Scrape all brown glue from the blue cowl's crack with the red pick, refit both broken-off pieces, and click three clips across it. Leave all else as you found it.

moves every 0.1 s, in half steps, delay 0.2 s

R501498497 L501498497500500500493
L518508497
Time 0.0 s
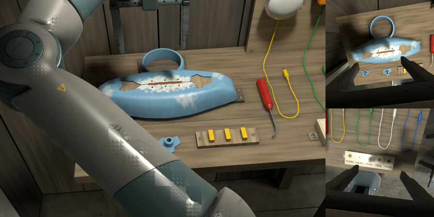C549 R630658395500600500600500507128e713602378 L489645421500600500600500507128e449591347

L543526497500500500491
L572546497
L596560498500500500491
L610566497e536514548
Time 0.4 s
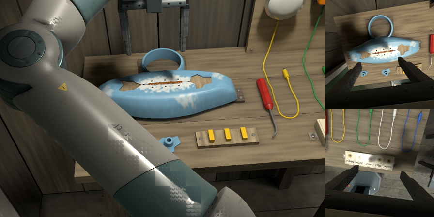C549 R630658395500600500600500507128e713602378 L494648421500600500600500507112e450592349

L616564497500500500491
L622558496
L626548495500500500491
L630536495e565504562
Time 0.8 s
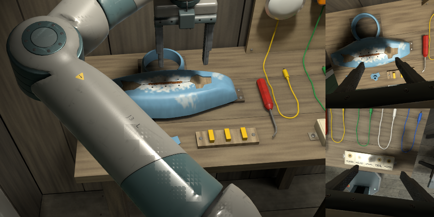C549 R631658395500600500600500507128e713602378 L514660421499600500600501507085e457594357

L633524497501500497490e573496561
L635514496
L635506496501500497489
L635508496
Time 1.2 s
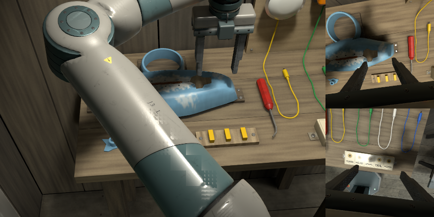C549 R631658395500600500600500507128e713602378 L533664421500600500600500507075e468593366

L633518497500500500488
L618544497e588516554
L597572495500500500494e575530548
L566590496
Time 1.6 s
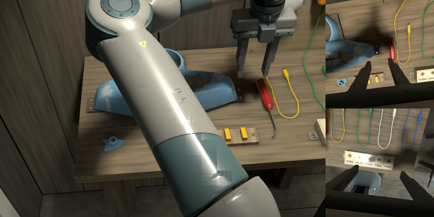C549 R631658395500600500600500507128e713602378 L556669420499600500600501507046e482593376

L539596496
L516576497
L505546496
hold
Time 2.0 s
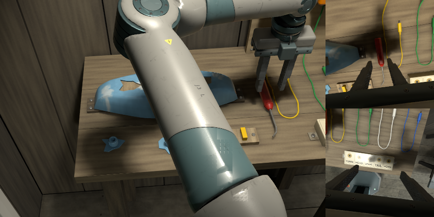C549 R631658395500600500600500507128e713602378 L563682420499600500600501507046e489600381

hold
hold
hold
hold
hold
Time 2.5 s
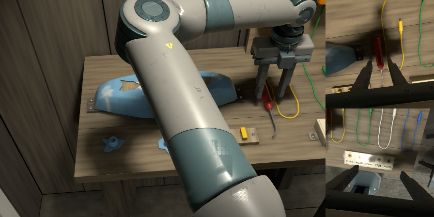C549 R631658395500600500600500507128e713602378 L563684420500600500600500507046e489602381

L499496498
L499496496
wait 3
L498516501
L500532500
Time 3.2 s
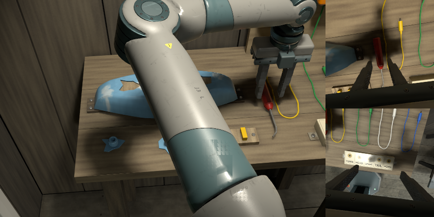C549 R631658395500600500600500507128e713602378 L563684420500600500600500507046e489602381

L500542500
L499536498
L499524498
hold
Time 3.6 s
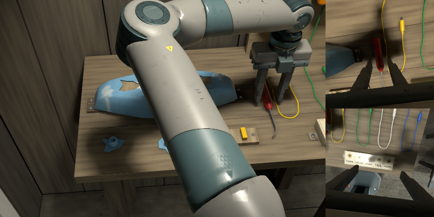C549 R631658395500600500600500507128e713602378 L563689420500600500600500507046e489605382

L499502498
L499498498499500498460
L499498498499500498460
L499498498500500500462
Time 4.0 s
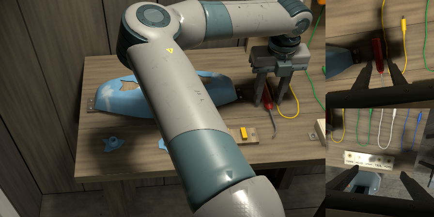C549 R631658395500600500600500507128e713602378 L563691420500600500600500507024e489606382

hold
hold
hold
L497488499
